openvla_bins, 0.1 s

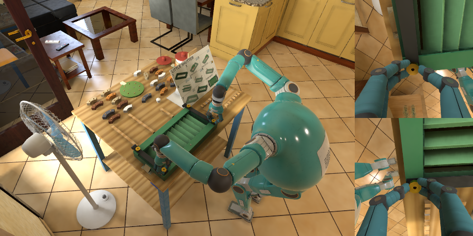R 226 16 1394, 0 67 74, -75 -49 44, 15, tips 0 -16 145, 12 14 145, -12 16 146. L -68 266 1169, 0 67 74, 77 -47 42, 14, tips 0 16 144, 12 -15 146, -12 -16 145. Base. Camera 1122, 0 -67 -74

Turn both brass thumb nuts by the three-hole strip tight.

128 129 127 128 140 141 1 128 128 128 128 128 128 128 128 128 128 128 128 128 143 145 0 128 128 128 128 128 128 128 128 128 128 128 128
